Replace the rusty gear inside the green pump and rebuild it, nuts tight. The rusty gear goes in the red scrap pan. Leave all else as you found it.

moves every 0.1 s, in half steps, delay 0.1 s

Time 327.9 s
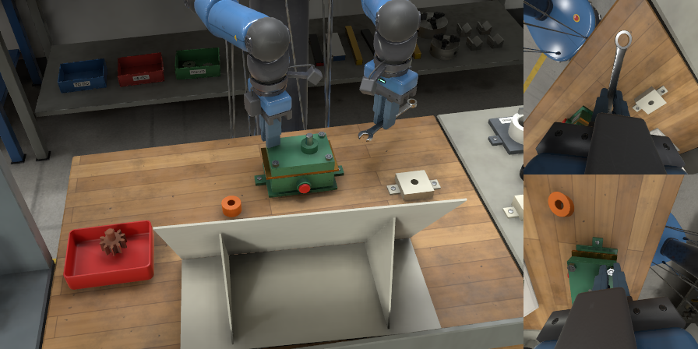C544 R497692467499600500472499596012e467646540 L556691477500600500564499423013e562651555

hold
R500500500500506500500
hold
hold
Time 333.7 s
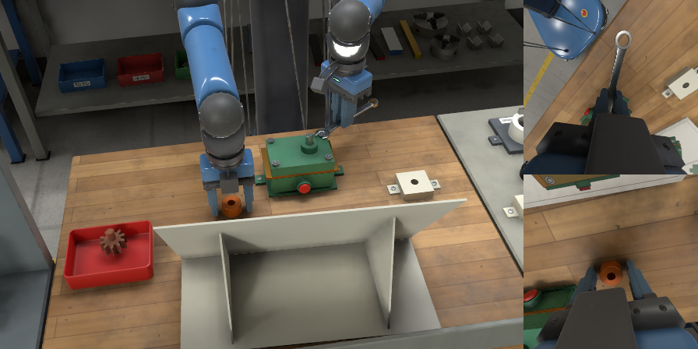C544 R477710439500600500400500491056e464635517 L535691479500600500559500419013e559650553

L510498481500538500500
L508498481498538500500
L508498479498538502500
L506498479498538502500
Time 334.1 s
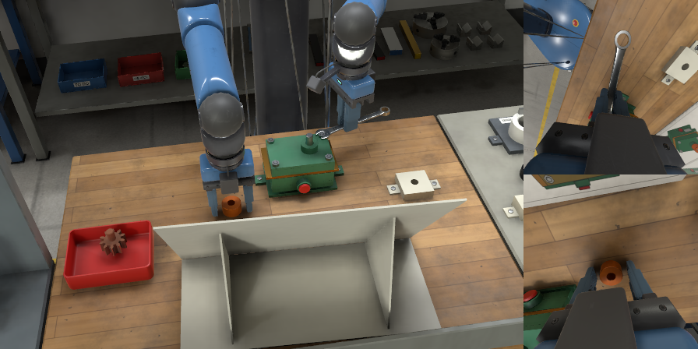C544 R477710440500600500400500491056e464636517 L537691476501600501535500407013e559650551

L505498477498538500500
L503498477498540500500
L501498478498540500500
L501498476498540500500
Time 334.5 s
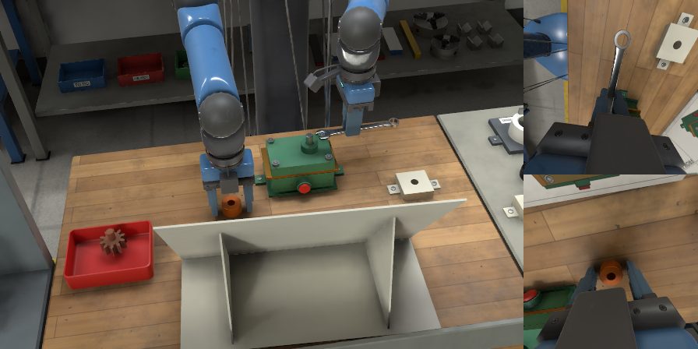C544 R477710440500600500400500491056e464636517 L539691472500600501505500400013e558649547

L499498476498540500500
L497498476498540500500
L495498474498540500500
L493498475498542500500
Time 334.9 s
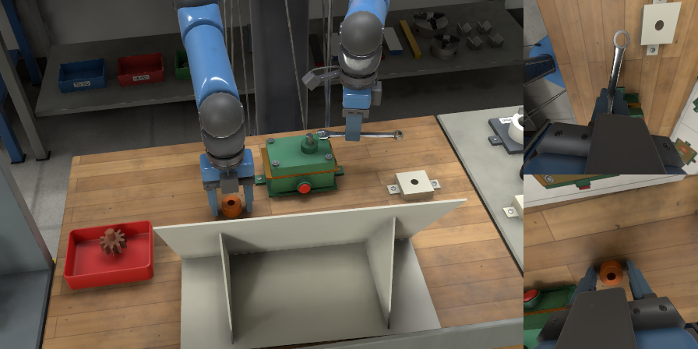C544 R477710440500600500400500491056e464636517 L539691468500600501478501402014e557648543

L493498475498542500500
L491498475498542500500
L489498475498542500500
L487498475498542500500
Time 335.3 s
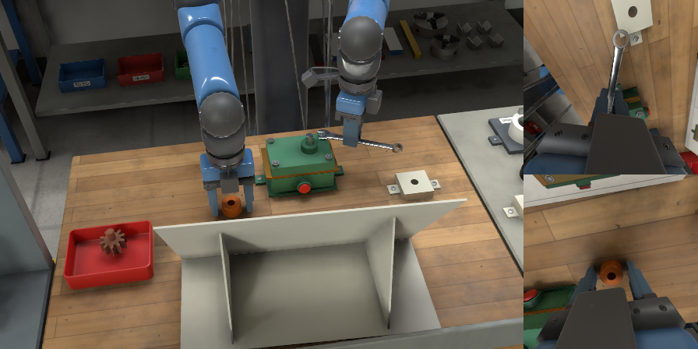C544 R477710440500600500400500491056e464636517 L538691464501600501456501410014e556647540

L485498476498544502500
L483498476496544502500
L483498478496538502500
L484498482496534502500
